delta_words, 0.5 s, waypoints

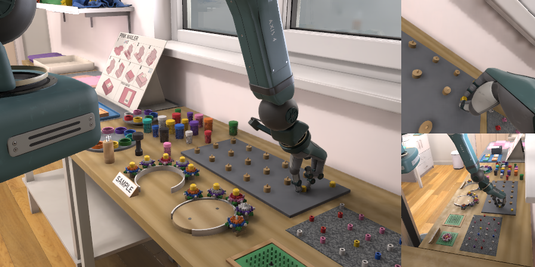R 235 434 850, -5 99 9, 89 0 45, 3, tips 15 34 124, 16 60 125, 6 44 69. Camera 1207, 0 34 94, 100 1 0

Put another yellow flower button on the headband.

R left 8 up 33 near 6 close 3t500502499i500498500m500500500
